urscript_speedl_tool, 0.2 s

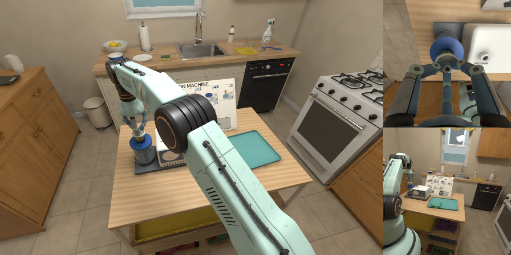R -229 486 525, 1 100 -4, 96 -2 -29, 13, tips 0 -14 146, 13 8 146, -14 8 146. Base. Camera 704, 0 67 74, 100 0 0

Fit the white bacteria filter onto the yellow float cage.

speedl(in_tool([0.001, -0.001, 0.048, 0.00, 0.00, 0.00]), a=5)
rq_move(255)
set_thumb([0.000, 0.000, 0.000])
set_index([0.000, 0.000, 0.000])
set_middle([0.000, 0.000, 0.000])
set_base([0.000, 0.000, 0.00])
